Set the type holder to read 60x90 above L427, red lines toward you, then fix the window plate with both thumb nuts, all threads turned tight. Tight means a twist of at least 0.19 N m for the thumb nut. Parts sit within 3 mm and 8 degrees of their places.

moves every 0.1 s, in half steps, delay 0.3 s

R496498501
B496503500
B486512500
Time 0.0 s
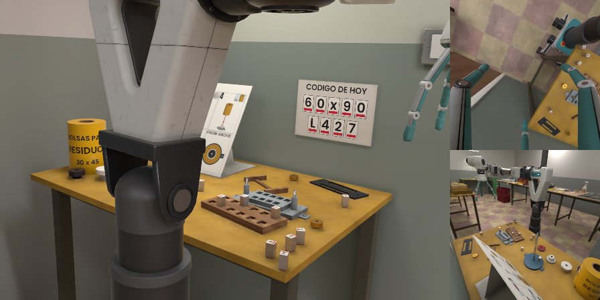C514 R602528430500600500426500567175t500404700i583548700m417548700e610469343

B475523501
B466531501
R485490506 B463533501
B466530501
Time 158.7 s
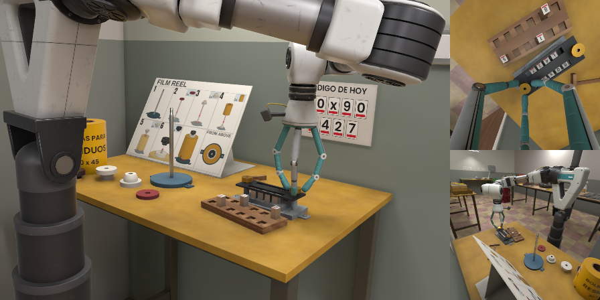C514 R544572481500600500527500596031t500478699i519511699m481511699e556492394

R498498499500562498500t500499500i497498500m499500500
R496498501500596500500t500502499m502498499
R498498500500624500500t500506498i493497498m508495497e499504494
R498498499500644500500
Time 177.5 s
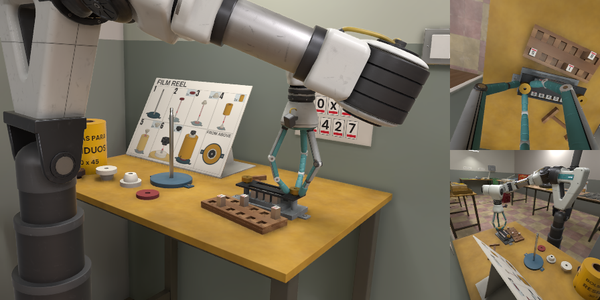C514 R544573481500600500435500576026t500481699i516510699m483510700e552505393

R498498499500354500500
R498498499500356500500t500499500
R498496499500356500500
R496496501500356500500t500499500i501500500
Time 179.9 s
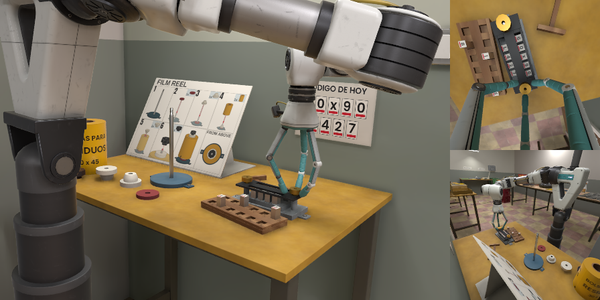C514 R544573481500600499600500509033t500477699i520512699m481512700e556494394

R498498500502516500500t500504500i497498500m504497499
R496498501500536500500t500504500i497498500m503498499
R496498501500560500500t500499500i496498500m501499499
R498498500500592500500t500502499i498499499m503497499
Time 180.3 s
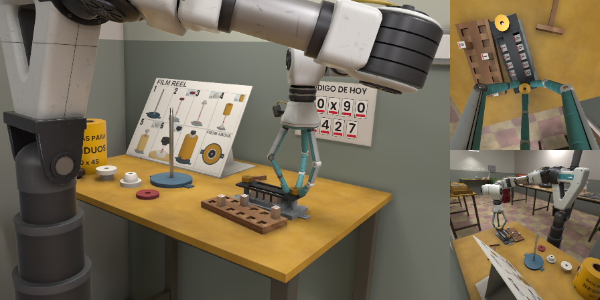C514 R544572481500600500600500506025t500481699i516510699m485509700e556494394

R498498500500618500500t500506498i494497498m508493497e499502494
R496498499500636500500t500511497i490494496m513489495
R496498501500644500500t500512497i488494496m513488495
R496498501500646500500
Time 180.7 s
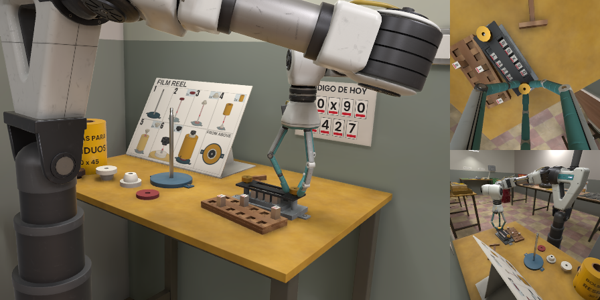C514 R544573481500600500595500470023t500481699i515508699m485510700e555495393

R496498501500646500500t500509497i491495496m510489495
R496498501500648500500t500507498i493495497m508489496
R496496501500648500500m509489496
R496496501500648500500t500508497i491494497m510488495
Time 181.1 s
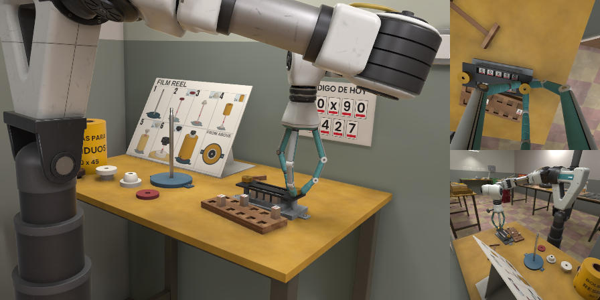C514 R544573481499600500545500411021t500483699i514509699m486510699e555496393

R496498501500648500500t500510497i489493496m512487495
R499498502500648500500m512486494
R499498502498646500500
R499496502498634499500m511486495e498506499
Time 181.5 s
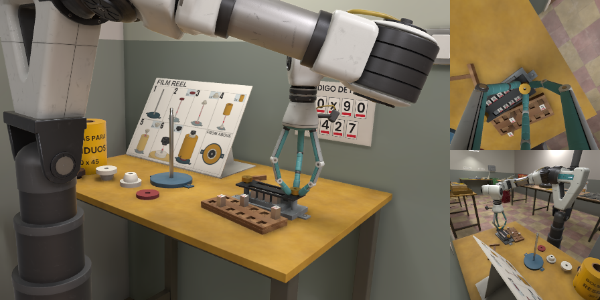C514 R544573481499600500465500406021t500483699i514509699m486510699e554499393

R499496502500614498500
R498496500500576498500
R498498500500542500500
hold
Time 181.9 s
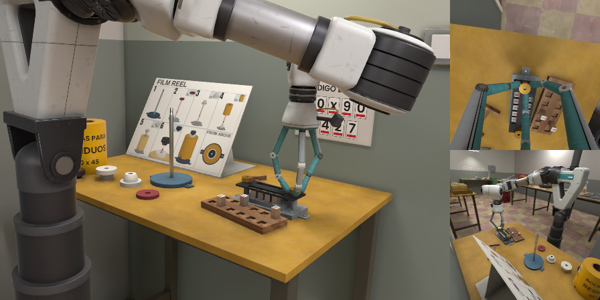C514 R544573481499600500409499459021t500483699i514509699m486510699e554501393

hold
hold
hold
R499496502500514500500t500518494i479489492m520480490
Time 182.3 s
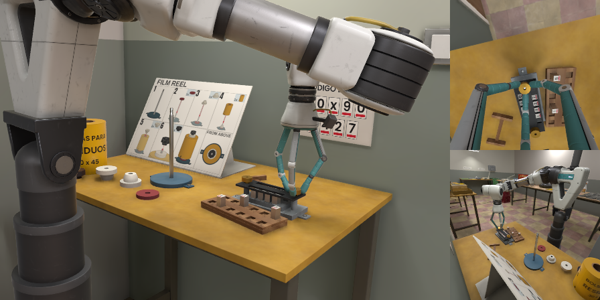C514 R544573481500600500401500484021t500483699i514508699m486509699e553501393

R499496502500532500500t500528489i467482484m532474482
R499496502500548498500t500529488i466481483m533473481
R499496502500558498500i467480483
R497496505500562498500m533472480
R499496504500564500500i468479483
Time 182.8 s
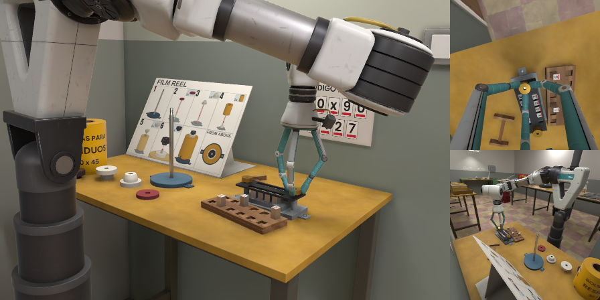C514 R544573481499600500400499491019t500483699i513509698m487509699e553501393

R499496504502562500500
R499496504502560500500
R499496502501558498500
R499496502500558500500i467480483m531472481
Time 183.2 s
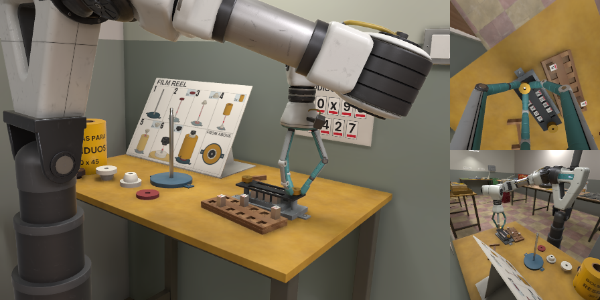C514 R544573481500600500403500524019t500483698i513508698m487509699e553503394

R500496502500556500500
R500496502500554500500
R500496502500552498500
R500496502500550498500
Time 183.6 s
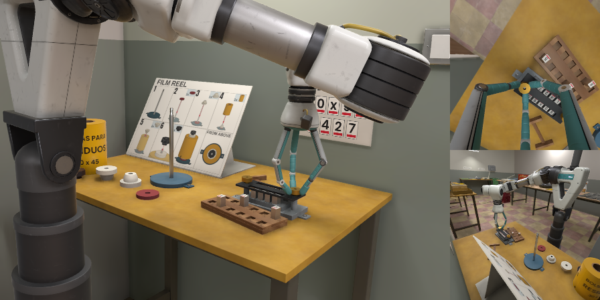C514 R544573482500600500416500554019t500483698i513508698m488508699e553504393

R500496502500548500500
R500496502500546500500
R500496500500546500500i466483483m529471481
R500496500500544498500
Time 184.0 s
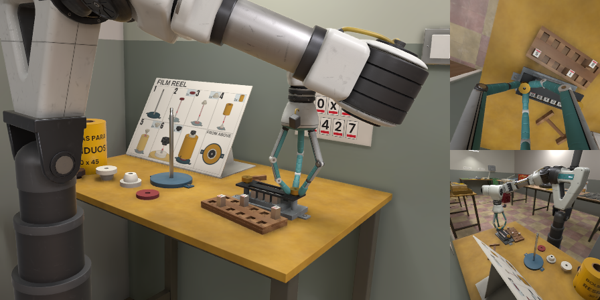C514 R544573482500600500435500576019t500483698i514507698m488509699e552505394

R500496500500542498500i465484483m527470481
R500496500500538500500
R500496500500526500500
Ri465485483m526469482
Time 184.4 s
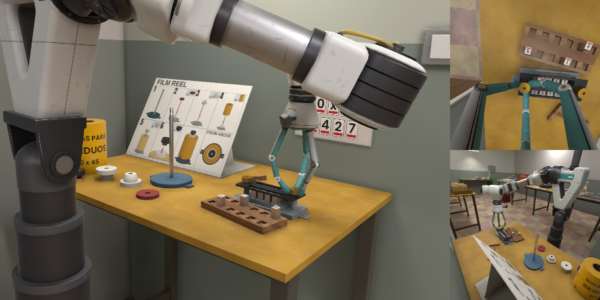C514 R544573482500600500456500590019t500482699i515506698m489509699e552506394

hold
Ri464486484m526468482
hold
Ri464487484m525467482
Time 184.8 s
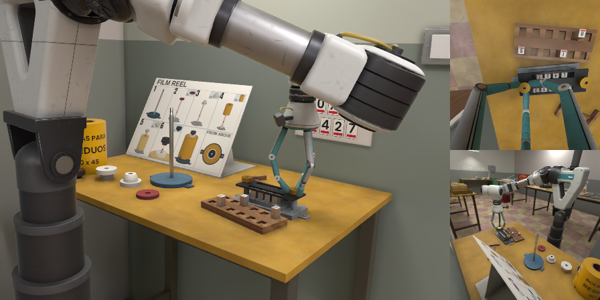C514 R544573482500600500471500596019t500482699i515506698m490509698e551507394

Rt500515495i481493493m515486493
R498496499500498500500t500499500i500499500m501500500
R498496499500484500500i501500500m499500500
R498496499500462500500t500499500i501501500m498500500
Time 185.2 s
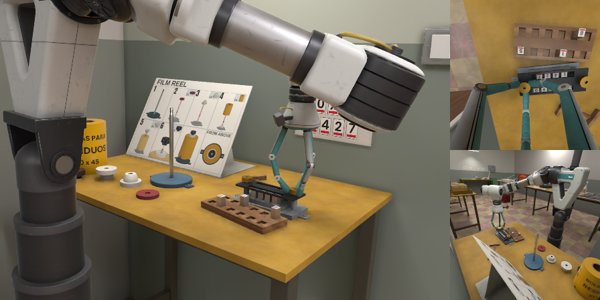C514 R544573482500600500472500596019t500482699i515506699m489509698e551507394

R498498499500434498500t500499500m498500500
R496498499501408498500t500498500i501501500m498500500
R496498499502390500500t500495500i504503500m493502500
R495498497500382500500t500497500i504504500m493502500e508478492
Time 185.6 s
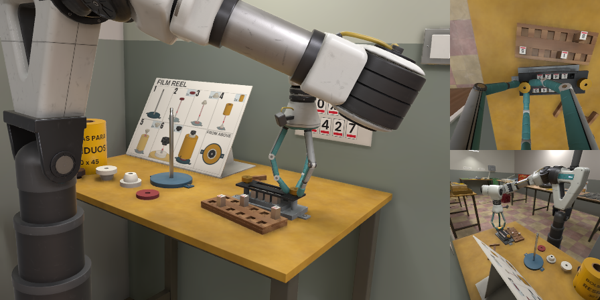C514 R544573482499600500465500594024t500480699i518507699m488511699e552507394

R495498497500386500500m494501500
R496496499500396500500
R496496499500420500500
R496496499500452500500t500499500i499500500
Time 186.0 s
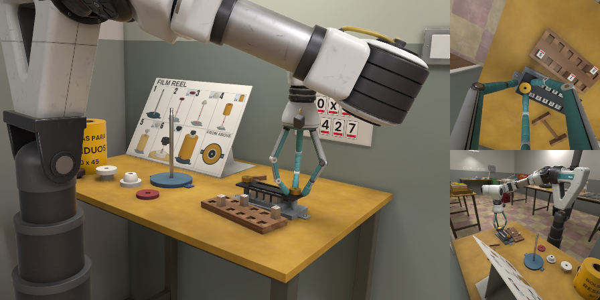C514 R544573482500600500420500560034t500476699i521511699m482512699e552504393

hold
hold
R498498500
hold
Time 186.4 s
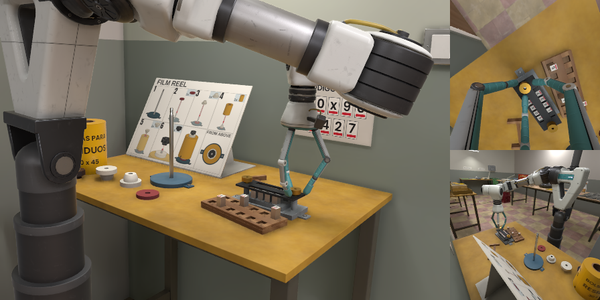C514 R544573481500600500401500516037t500476699i522512699m479512699e553502393

Rt500501500i498499500m502499500
Rt500507500i493496500m507496500
R498498499500500498500t500510500i491495500m508495500
Rt500504500i496498500m504498500
Rt500499500
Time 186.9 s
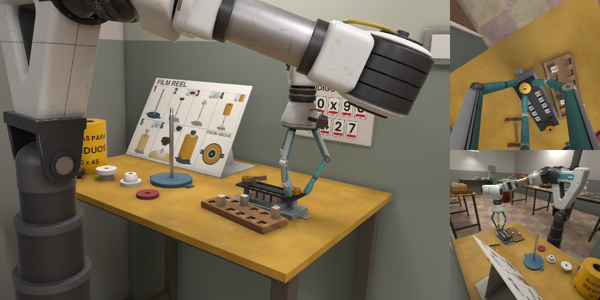C514 R544573481500600500401500513036t500475699i521512699m479512699e553502393

Rt500514495i480488492m519489492
R498498500500502500500t500529488i463478481m536479481
R498498500500514500500t500539482i451471469m549472470
R496496501500530500500t500531487i460475477m540476478
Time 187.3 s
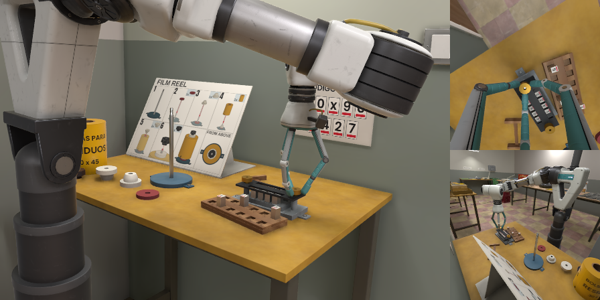C514 R544573481500600500401500513024t500482699i516509700m485509699e553502393

R496496501500542500500t500525490i467478482m533479482
R496496501500550500500m532478483
R496496501500550500500t500527489i463479480m533476481
R496496501500550500500t500532487i457478476m536472478
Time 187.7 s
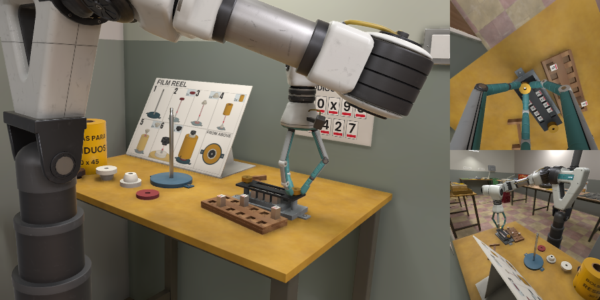C514 R544573481500600500403500522019t500484698i514509699m488509698e553502393

R496496501500544500500t500536484i451477472m538469475
R496496499500538500500t500537483i448477470m538466473
R496496499500526500500i448480471m535465474
Rt500536484i448482472m532464476
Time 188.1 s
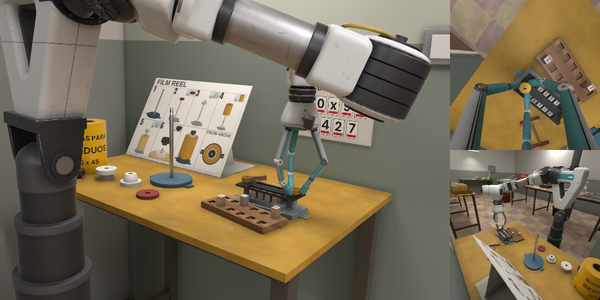C514 R544573482500600500412500548019t500484698i517505699m492511698e553503393

Rt500535484i447484472m530463476
Ri447485473m529462477
hold
Rt501534485i447486473m528461477
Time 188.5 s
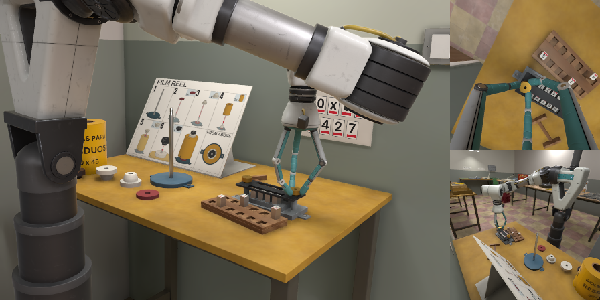C514 R544573482500600500420500560019t500484698i518503699m494512698e553504394

R496496499500510500500t501534485i447486473m528460477
R496496499500524500500t501534485i447487472m527459476
R496496499500534500500
R496496499500538500500
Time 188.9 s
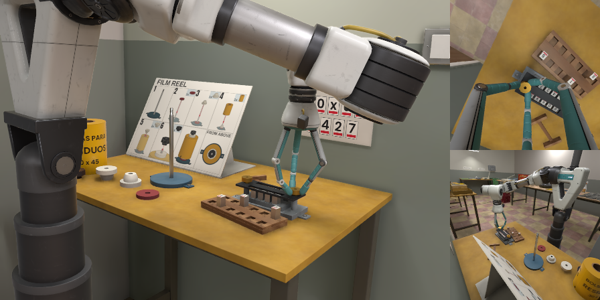C514 R544573482500600500420500560019t500484698i517504699m493511698e553504394

R495496497500532498500t501536484i447483471m529458475
Rt501537483i447482470m530457474
Rt501538483m530457473
R495496497500506500500t501538483i447483470m529456473
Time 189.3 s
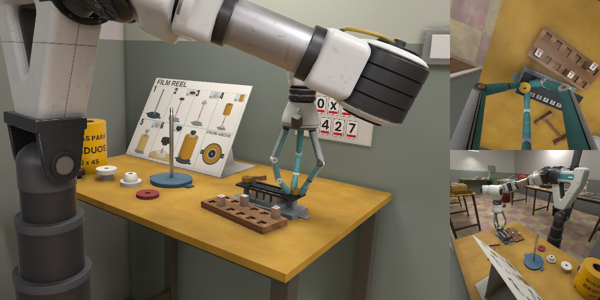C514 R544573482500600500431500572018t500483698i515507699m492510698e552505394

Rt501538483
Rt501538483m529455473
Rt501529489i458486480m528467480
Rt500510497i485495495m509489496
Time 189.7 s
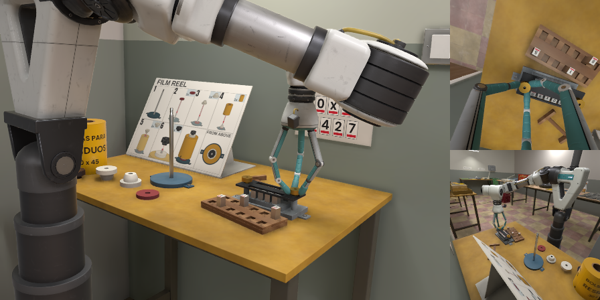C514 R544573482500600500435500576018t500483698i515507699m492510698e552505394

R495496497500500500500t500499500i501500500m499500500
R496490499t500499500i501501500m499500500
R496482499500500500500t500499500i501501500m499500500
R498464500t500499500i501501500m499499500
R496446499t500495500i506504500m494501500
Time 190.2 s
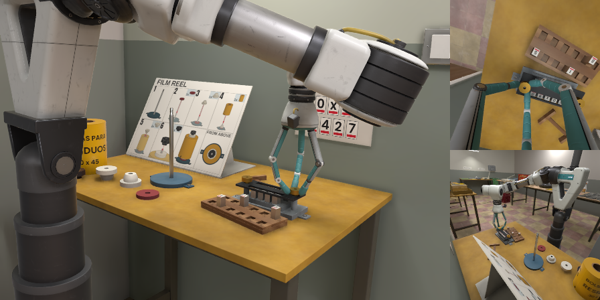C514 R544573482500600500436500577022t500481698i516507699m490512699e552505394

R489426490t500487501i510507500m485505500
R478414479t500484501i513509500m482507500
R465414465t500490501
R455422453t500497500m493502500
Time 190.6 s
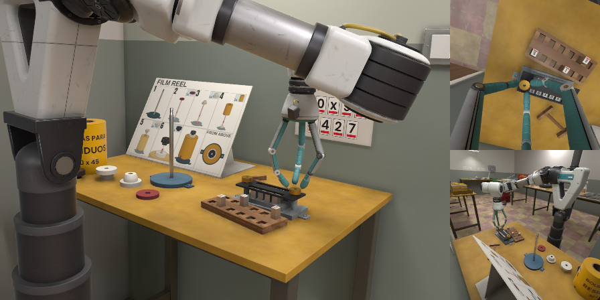C514 R544567482500600500436500577031t500476698i520511699m485513699e553504394

R458442455
R467460465
R478478479
R487488491
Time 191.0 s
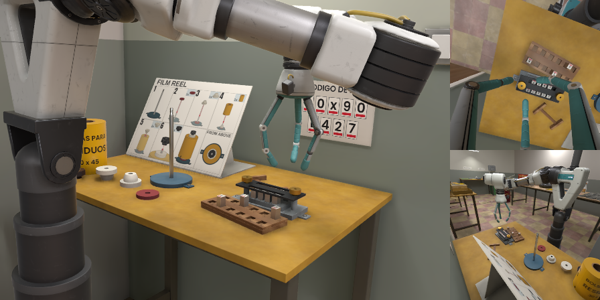C514 R539554476500600500436500577060t500464699i531518699m469519699e554499391

hold
hold
hold
hold
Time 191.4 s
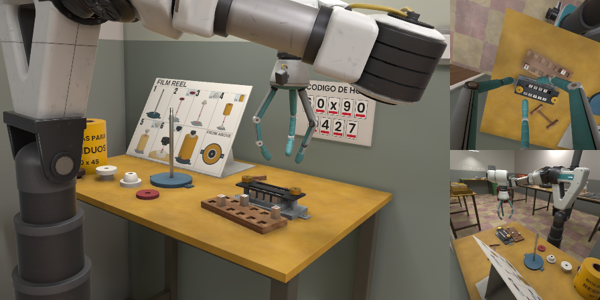C514 R536550472500600500436500577060t500464699i531518699m469519699e554497388

hold
hold
hold
hold
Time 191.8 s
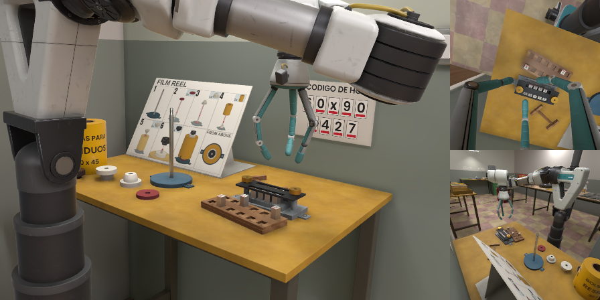C514 R536550472500600500436500577060t500464699i531518699m469519699e554497388

hold
hold
hold
hold
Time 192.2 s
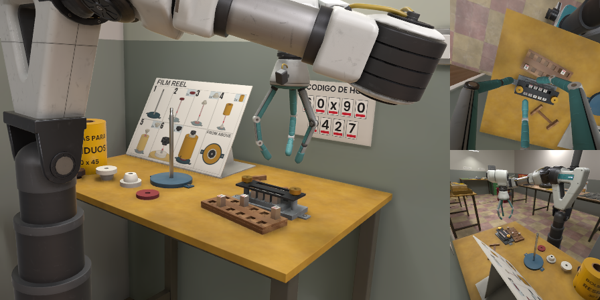C514 R536550472500600500436500577060t500464699i531518699m469519699e554497388

done
